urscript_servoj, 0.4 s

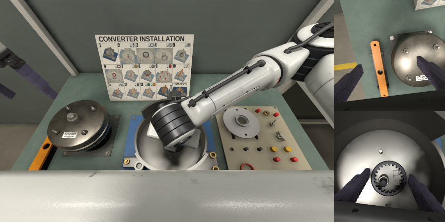R joints 89 11 -103 128 70 -90 134, 301 -27 71, 25 -6 -97, -25 -97 0, 91. L joints 75 77 -56 104 91 -109 25, 399 435 213, 0 0 -100, -1 -100 0, 128. Torso joints 335. Base. Head 0 57. Camera 140 0 516, 54 0 -84, 0 -100 0
servoj([1.5621, 0.1858, -1.8049, 2.2348, 1.2250, -1.5702, 2.3362]) # right
rq_move(74) # right
servoj([1.3068, 1.3490, -0.9844, 1.8068, 1.5946, -1.9022, 0.4363]) # left
rq_move(0) # left
set_torso([0.335])
set_base([0.000, 0.000, 0.0000])
set_head([-0.0016, 0.9998])

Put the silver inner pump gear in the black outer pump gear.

servoj([1.5938, 0.1917, -1.7546, 2.2481, 1.2827, -1.5956, 2.3289]) # right
rq_move(59) # right
set_head([0.0005, 0.9994])
